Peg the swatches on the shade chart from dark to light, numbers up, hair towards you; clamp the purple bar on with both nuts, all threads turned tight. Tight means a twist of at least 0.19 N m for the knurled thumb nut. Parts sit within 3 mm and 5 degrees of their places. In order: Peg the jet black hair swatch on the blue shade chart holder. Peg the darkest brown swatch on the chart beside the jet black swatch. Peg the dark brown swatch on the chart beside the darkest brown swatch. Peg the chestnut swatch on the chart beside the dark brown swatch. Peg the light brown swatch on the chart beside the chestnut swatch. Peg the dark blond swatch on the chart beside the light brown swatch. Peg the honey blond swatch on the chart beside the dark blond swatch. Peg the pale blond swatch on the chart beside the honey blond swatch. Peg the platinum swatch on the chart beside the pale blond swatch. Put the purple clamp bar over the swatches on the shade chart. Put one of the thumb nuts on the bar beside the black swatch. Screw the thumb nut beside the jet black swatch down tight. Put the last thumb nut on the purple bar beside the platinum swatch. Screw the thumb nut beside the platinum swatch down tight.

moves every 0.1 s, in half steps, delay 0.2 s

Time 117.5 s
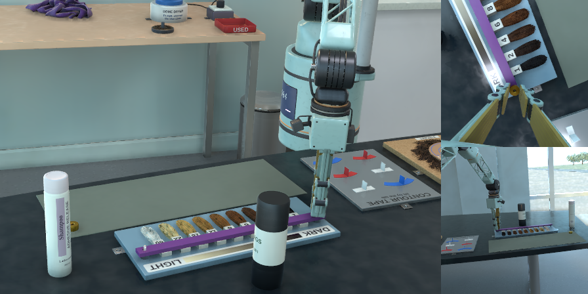C523 R566696632500600500517500599026e576535721

R500498500500582500500
R500498500500582500500
R500498500500582500500
R500498500500582500500
R500498500500582500500
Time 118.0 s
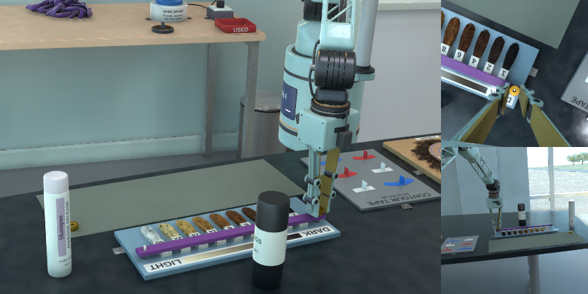C523 R566696632500600500580500560026e576535721

R500498500500572500500
R500498500500540500500
R500498500500514500500
hold
hold
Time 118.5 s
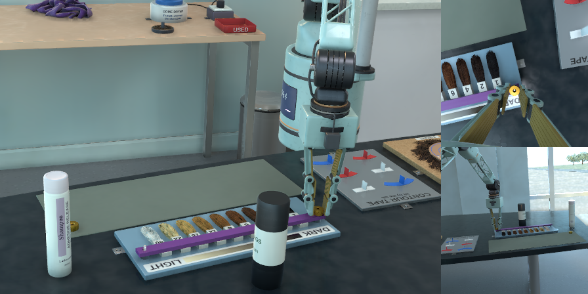C523 R566696632500600501600500508026e576535721

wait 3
R500496500
hold
hold
R500496500500498500510
R500498500500492500507
R499498502500464500500
R499502502500434500500
R500502500500420500500
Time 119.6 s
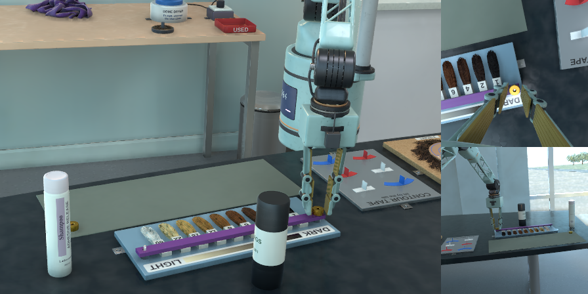C523 R566695632500600500599500513034e576535721

R500500500500418500500
R500500500500416500500
R500500500500418500500
R500500500500418500500
R500500500500418500500
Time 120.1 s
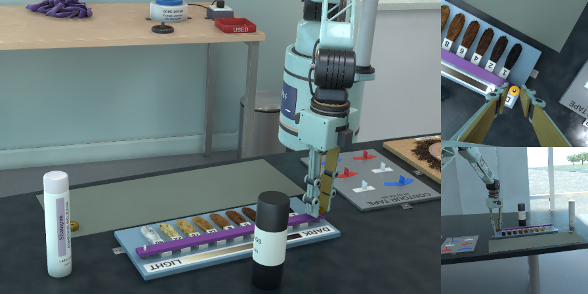C523 R566695632500600500564500577033e576535721

R500500500500418500500
R500500500500420500500
R500500500500418500500
R500500500500418500500
R500500500500418500500
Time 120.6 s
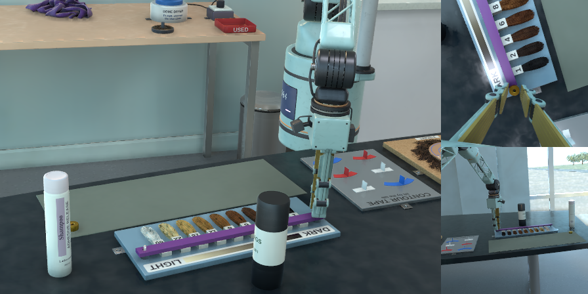C523 R566696632500600500502500600033e576535722

R500500500500418500500
R500498500500420500500
R500500500500420500500
R500502500500418500500
R500500500500418500500
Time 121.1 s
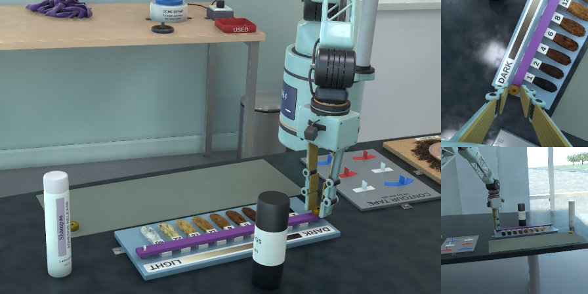C523 R566695632500600500427500568033e576535722

R500500500502418501500
R500500500502418501500
R500500500500418500500
R500500500500418500500
R500500500500418500500
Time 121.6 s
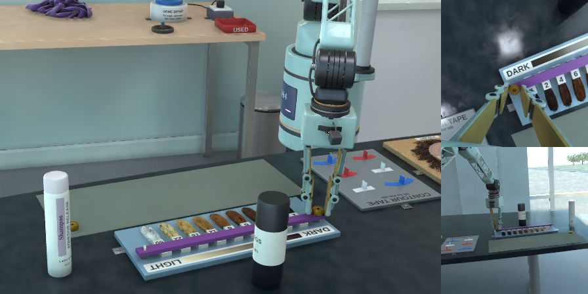C523 R566696632500600500400500498033e576535721

R500502500500420500500
R500500500500420500500
R500498500500418500500
R500500500500418500500
R500500500500418500500
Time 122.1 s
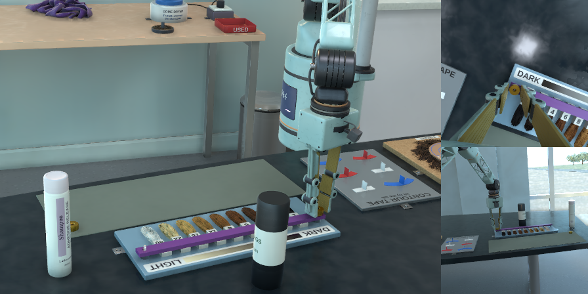C523 R566695632500600500429500430033e576535722

R500500500500420500500
R500500500500420500500
R500500500500418500500
R500500500500418500500
R500500500500418500500
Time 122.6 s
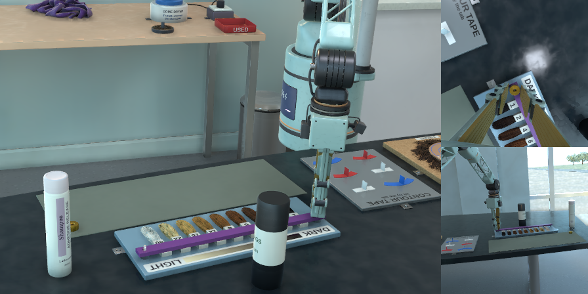C523 R566695632500600500497500400033e576535722

R500500500500420500500
R500500500500418500500
R500500500500418500500
R500500500500418500500
R500500500500432500485
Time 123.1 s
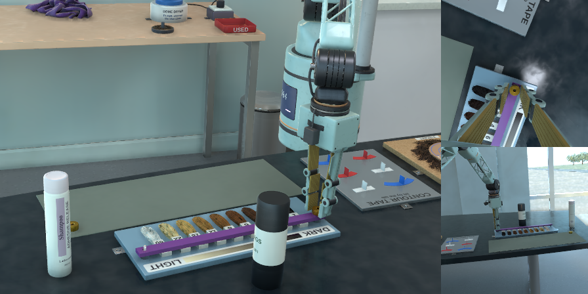C523 R566695632500600500567500426033e576535722

R500500500500464500500
R500500500500490500500
hold
hold
R500500500500500500500
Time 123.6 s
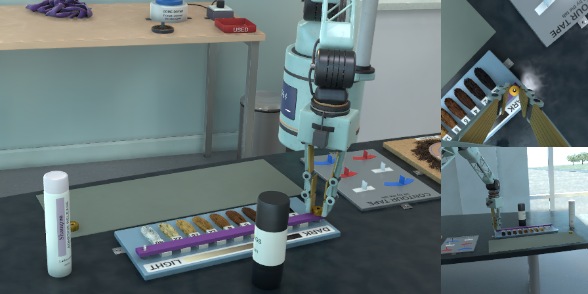C523 R566695632500600500590500457026e576535722

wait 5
R500502500
hold
hold
R500502500500534500500
R500502500500568500500
R500502500500582500500
R500502500500584500500
R500502500500584500500
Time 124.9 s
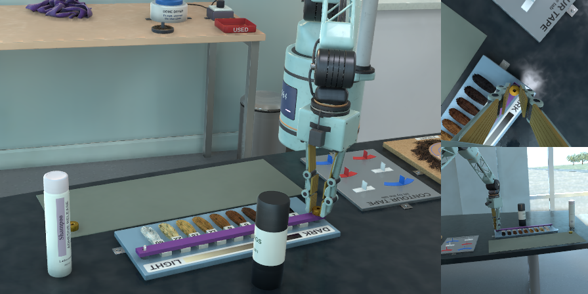C523 R566696632500600500577500436026e576535722

R500502500500582500500
R499502502500582500500
R497502501500582500500
R499502502500582500500
R499502502500582500500
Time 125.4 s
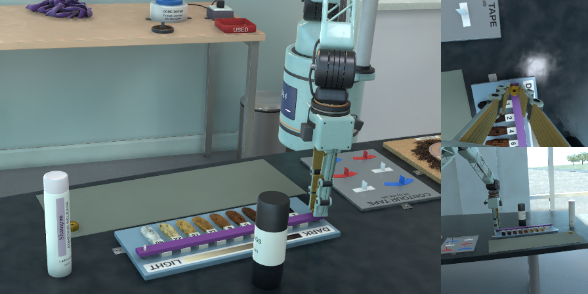C523 R566696632500600500511500401026e576535722

R499502502500582500500
R499502502500584500500
R499502502500582500500
R499502502500582500500
R499502502500582500500
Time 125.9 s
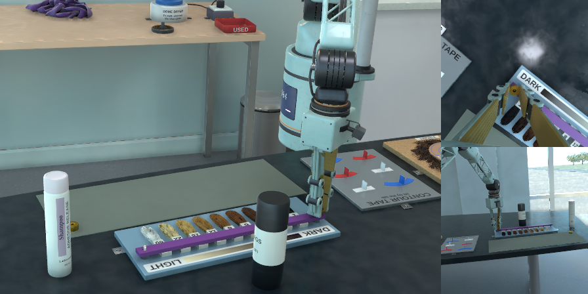C523 R566696631500600500438500421026e576535721

R499500502500584500500
R499500502500584500500
R499500502500582500500
R499500502500582500500
R499500502500582500500
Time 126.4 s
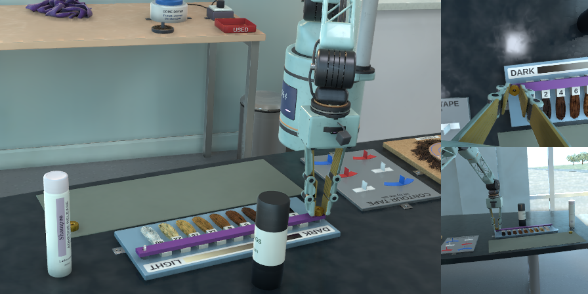C523 R566696631500600500401500486026e576535721

R499500502500584500500
R499500502500584500500
R499500502500582500500
R499500502500582500500
R499500502500582500500
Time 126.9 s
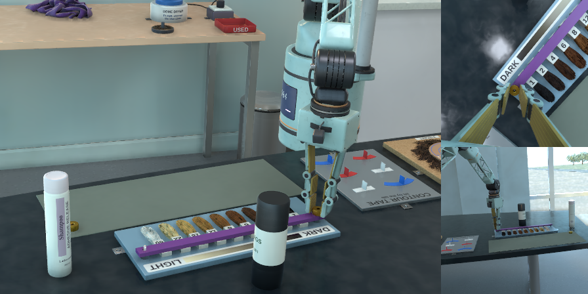C523 R566696631500600500420500560026e576535721

R499500502500582500500
R499500502500582500500
R499500502500584500500
R499500502500584500500
R500500500500582500500
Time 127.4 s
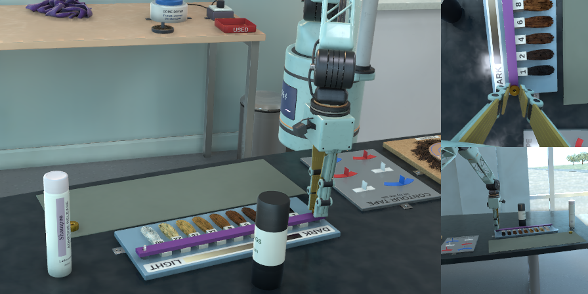C523 R566696632500600500483500599026e576535721

R500500500500582500500
R500500500500582500500
R500500500500582500500
R500500500500582500500
R500500500500580500500
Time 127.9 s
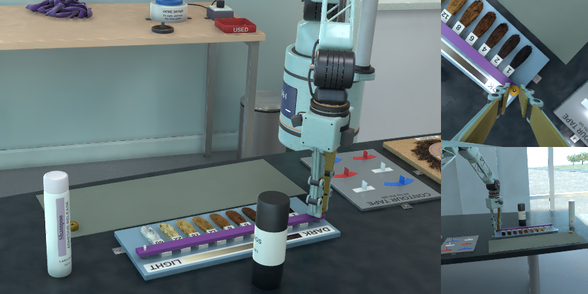C523 R566696632500600500557500582026e576535721

R500500500500552500500
R500500500500520500500
hold
hold
R500500500500498500510
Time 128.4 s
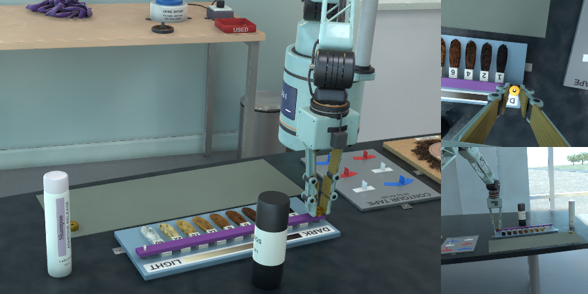C523 R566696632500600500591500541026e576535721

R500500500500492500507
R500500500500464500500
R500500500500432500500
R500502500500418500500
R500502500500416500500
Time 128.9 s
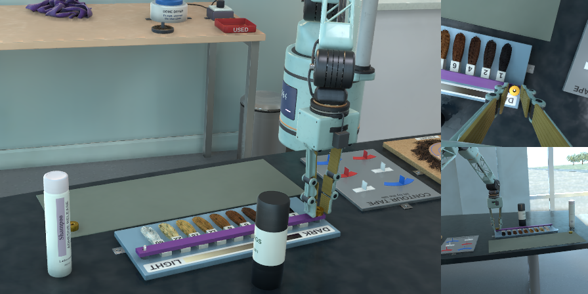C523 R566696632500600500582500557033e576535721

R500500500500416500500
R500498500500416500500
R500500500500418500500
R500500500500418500500
R500500500500416500500
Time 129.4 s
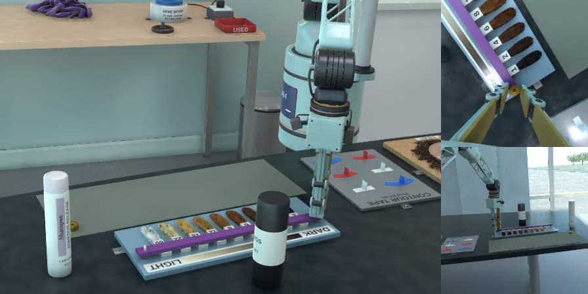C523 R566696632500600500518500598033e576535721

R500500500500416500500
R500500500500416500500
R500500500500418500500
R500500500500418500500
R500500500500416500500
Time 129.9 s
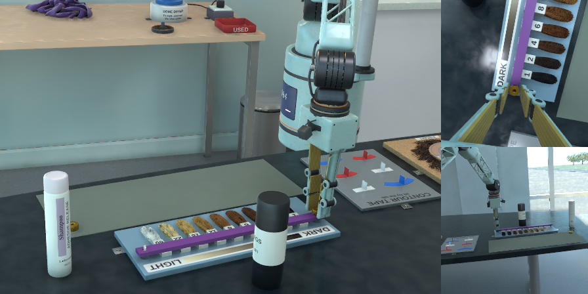C523 R566696632500600500444500583033e576535721

R500500500500416500500
R500500500500418500500
R500500500500418500500
R500500500500418500500
R500500500500416500500
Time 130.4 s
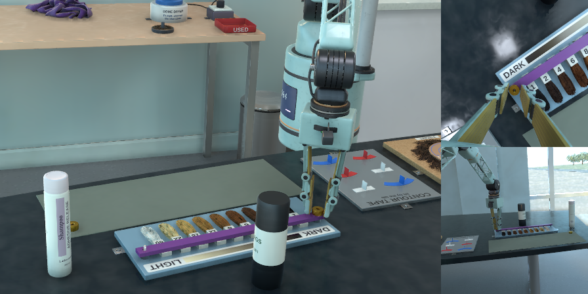C523 R566696632500600500404500528033e576535721

R500500500500416500500
R500500500500418500500
R500500500500418500500
R500500500500416500500
R500500500500416500500
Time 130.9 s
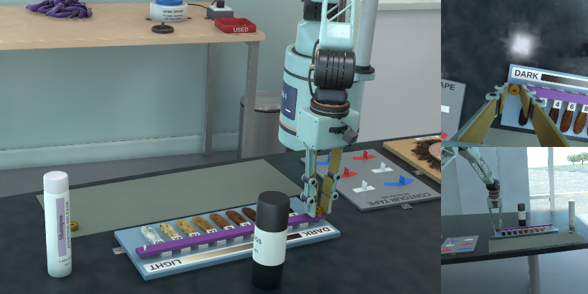C523 R566696632500600500416500446033e576535721

R500500500500418500500
R500500500500418500500
R500500500500416500500
R500498500500416500500
R500500500500418500500
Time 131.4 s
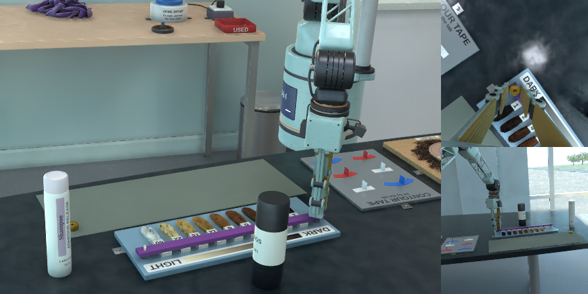C523 R566696632500600500477500403033e576535721

R500500500500418500500
R500500500500418500500
R500500500500416500500
R500500500500416500500
R500500500500432500485
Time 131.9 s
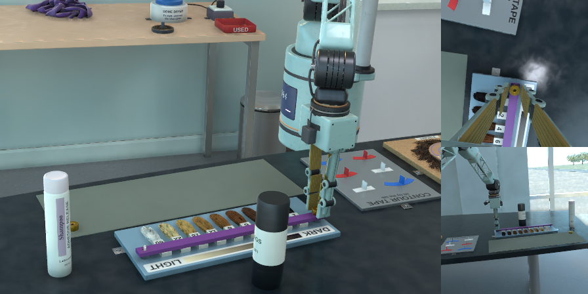C523 R566696632500600500545500411033e576535721

R500500500500462500500
hold
hold
hold
hold
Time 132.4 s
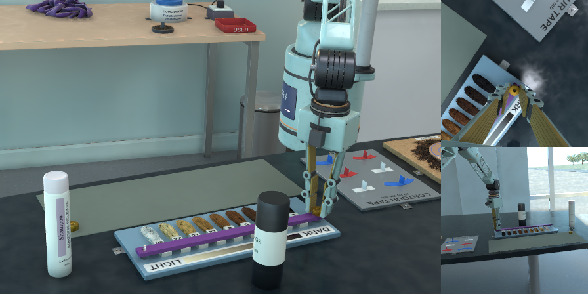C523 R566696632500600500582500442026e576535721

R500500500500534500500
R500500500500568500500
R500500500500584500500
R499500502500584500500
R499500502500582500500
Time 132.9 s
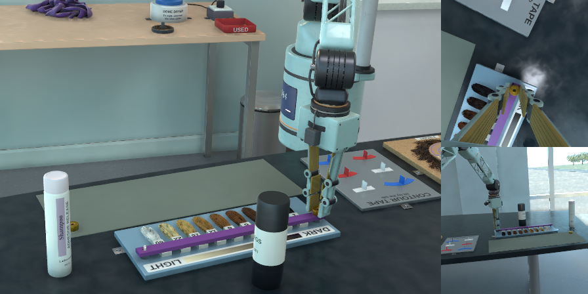C523 R566696632500600500559500419026e576535721

R499500502500582500500
R499500502500584500500
R499500502500584500500
R499500502500584500500
R499500502500584500500
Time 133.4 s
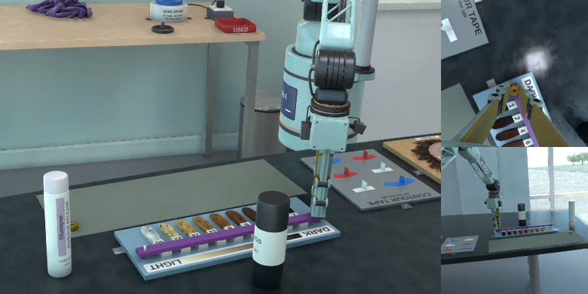C523 R566696632500600500485500401026e576535721

R499500502500582500500
R499500502500582500500
R499500502500584500500
R499500502500584500500
R499500502500582500500
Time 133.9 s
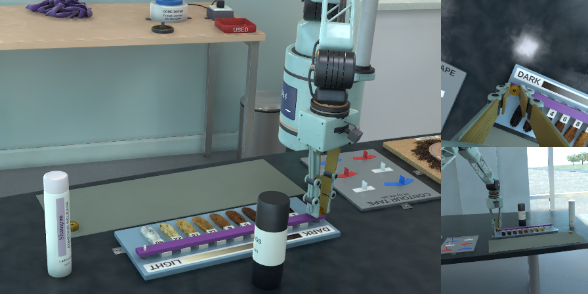C523 R566696632500600500420500440026e576535721

R499500502500582500500
R499500502500584500500
R499500502500584500500
R499500502500584500500
R499500502500584500500
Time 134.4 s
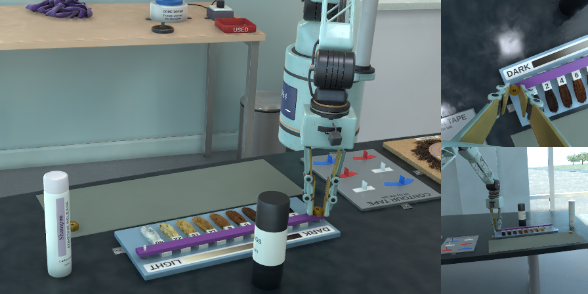C523 R566696632500600500401500513026e576535721

R499500502500582500500
R499500502500582500500
R499500502500584500500
R499500502500584500500
R499500502500582500500
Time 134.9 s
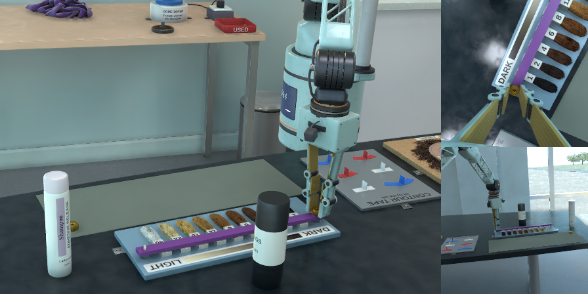C523 R566696632500600500438500578026e576535721

R499500502500584500500
R500500500500584500500
R500500500500584500500
R500500500500582500500
R499500502500582500500
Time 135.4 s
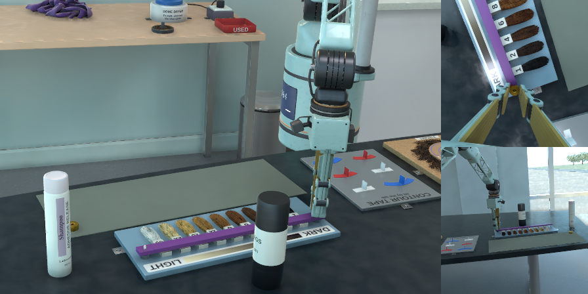C523 R566696632500600500511500599026e576535721

R499500502500584500500
R500500500500584500500
R500500500500584500500
R500498500500572500500
R500498500500542500500
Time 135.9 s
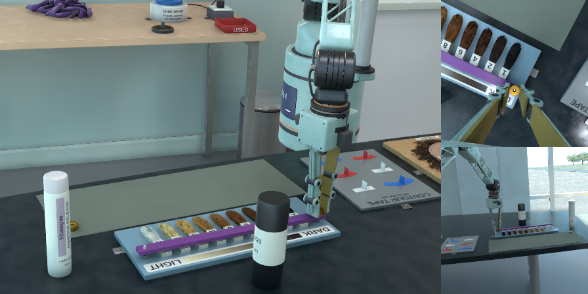C523 R566696632500600500577500564026e576535721

hold
hold
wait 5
R500496500500500500510
R500496500500492500507
R500496500500464500500
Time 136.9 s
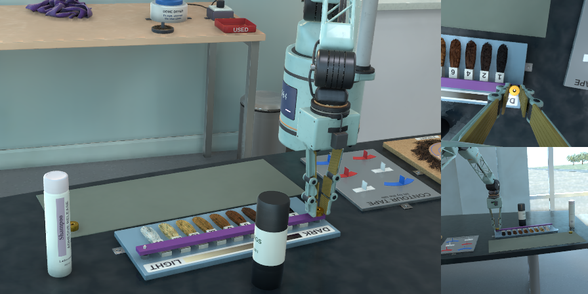C523 R566696632500600500591500542026e576535721

R500500500500436500500
R500502500500422500500
R499502502500418500500
R499500502502418501500
R500500500502420501500
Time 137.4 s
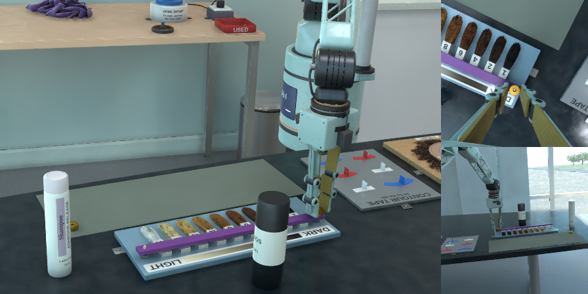C523 R566695632500600500568500574033e576535722

R501500498500420500500
R500500500500418500500
R500500500500418500500
R500500500500420500500
R500500500500420500500
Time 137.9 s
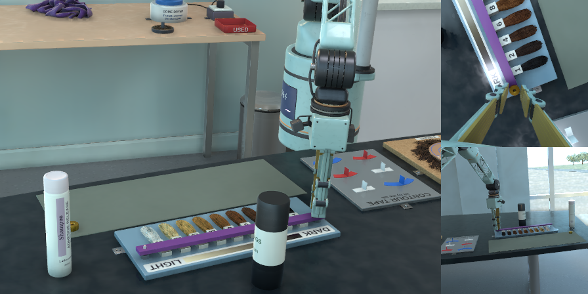C523 R566696632500600500498500600033e576535721

R500500500500420500500
R500500500500420500500
R500500500500420500500
R500500500500418500500
R500500500502418501500
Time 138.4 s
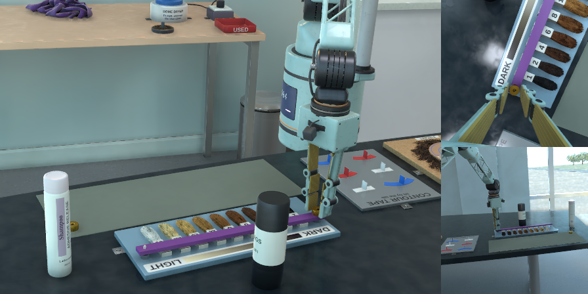C523 R566696632500600500431500572033e576535722

R500500500502420501500
R500500500500420500500
R499500502500418500500
R500500500500420500500
R500500500500420500500
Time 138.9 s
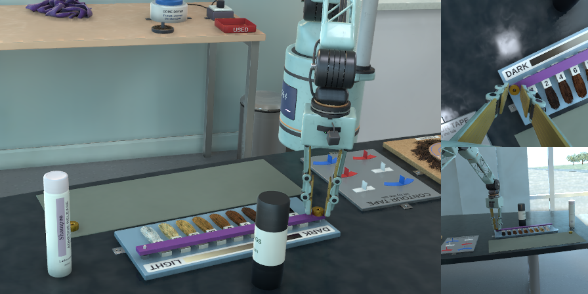C523 R566696632500600500400500505033e576535721

R500500500500418500500
R500500500500418500500
R500500500500422500486
R500500500500450500500
R500500500500480500500
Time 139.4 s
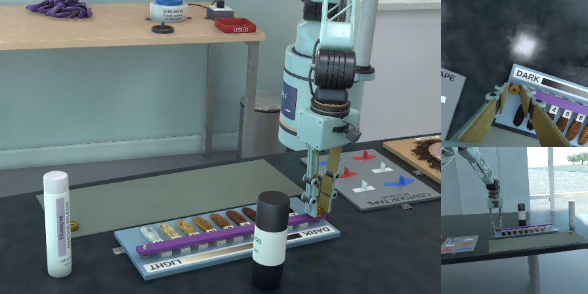C523 R566696632500600500424500434033e576535722

hold
hold
R500500500500500500492
hold
hold
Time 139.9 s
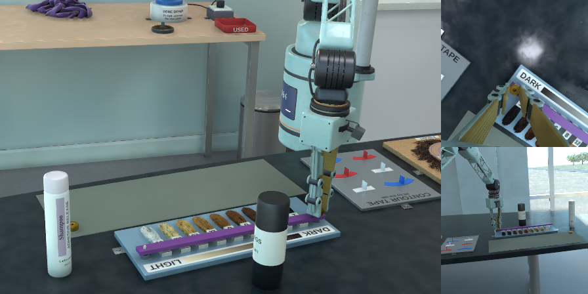C523 R566696632500600500442500419026e576535722

hold
hold
R500502500
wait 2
R500502500500534500500
R500502500500570500500
R500502500500584500500
R500502500500586500500
R500502500500584500500
R500502500500568500500
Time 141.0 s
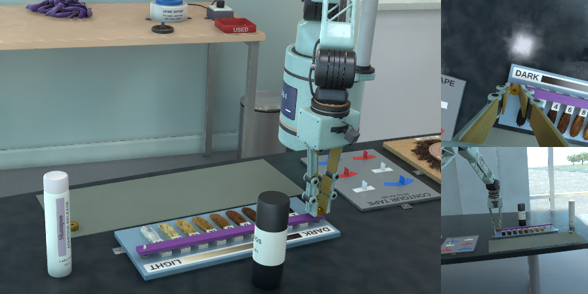C523 R566696632500600500411500454026e576535722

R500502500501546498500
R500500500500488500500
hold
hold
hold
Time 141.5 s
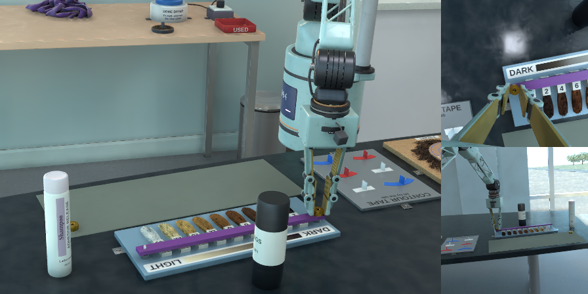C523 R566696632500600500402500483026e576535721

hold
R500500500500530500500
R500500500500564500500
R500500500500582500500
R500500500500586500500
R500500500500572500500
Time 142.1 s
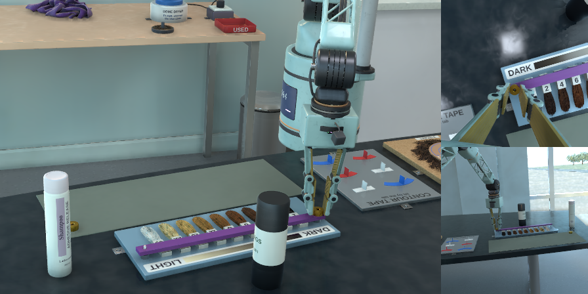C523 R566696632500600500400500503026e576535722

R500500500500540500500
hold
hold
hold
hold
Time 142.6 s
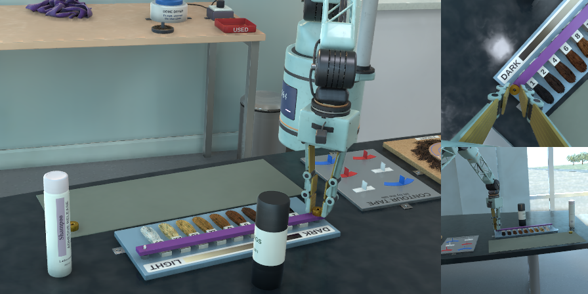C523 R566696632500600500412500548026e576535721

hold
hold
R498500499500500500510
hold
hold
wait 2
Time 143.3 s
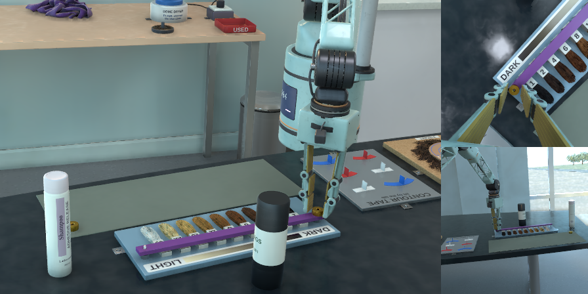C523 R565696632500600500412500548037e576535721

hold
R502500501500472500500
R503500499500442500500
R503500499500430500500
R500502500500436500482
R500502500500460500500
R500500500500484500500
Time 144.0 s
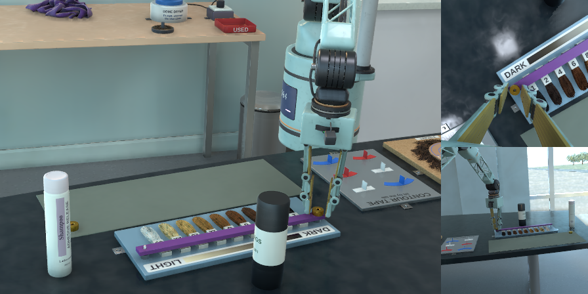C523 R566696631500600500401500517037e576535721

hold
hold
hold
hold
R502498501500536500500
